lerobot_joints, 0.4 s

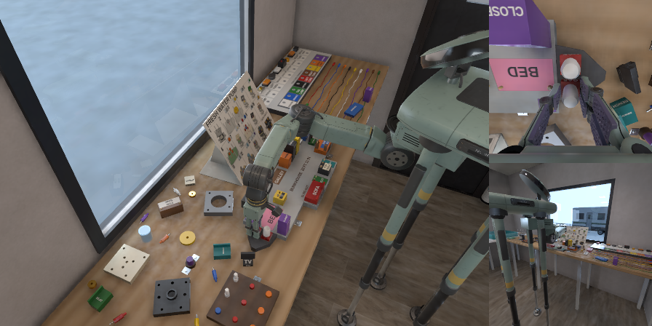R joints -25 99 -86 89 -81 94 -85, 417 522 842, 0 0 -100, -33 94 0, 31. Torso joints 580. Base. Camera -72 1039 1814, 53 -50 -69, -69 -72 0
{"j1.pos": -24.8, "j2.pos": 98.7, "j3.pos": -85.7, "j4.pos": 89.0, "j5.pos": -81.3, "j6.pos": 94.3, "j7.pos": -84.9, "grip.pos": 26, "t1.pos": 579.5, "forward.pos": 0.0, "left.pos": 0.0, "turn_left.pos": 0.0}

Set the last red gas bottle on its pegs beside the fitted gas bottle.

{"j1.pos": -24.8, "j2.pos": 98.6, "j3.pos": -85.8, "j4.pos": 89.0, "j5.pos": -81.3, "j6.pos": 94.2, "j7.pos": -84.9, "grip.pos": 39, "t1.pos": 579.5, "forward.pos": 0.1, "left.pos": -0.2, "turn_left.pos": 0.0}
